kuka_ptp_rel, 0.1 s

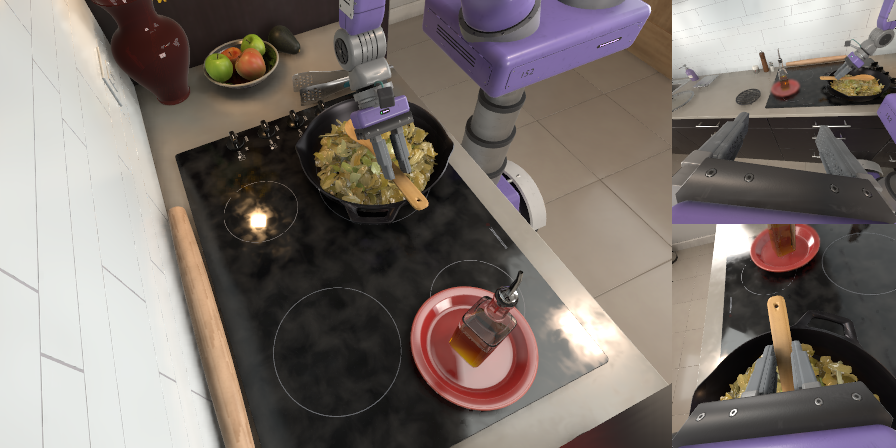R joints 68 21 -13 135 96 42 7, 234 -462 89, 67 0 -75, 1 -100 0, 23. L joints 10 18 -1 117 59 61 28, 434 78 322, 18 -91 -38, -94 -5 -33, 94. Torso joints 364. Camera 657 -731 670, -52 17 -84, 40 91 -7

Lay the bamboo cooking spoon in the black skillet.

R: PTP_REL {A1 0.02, A2 1.09, A3 0.08, A4 -0.14, A5 1.17, A6 0.25, A7 -1.31}
R: GRIP(0.0)
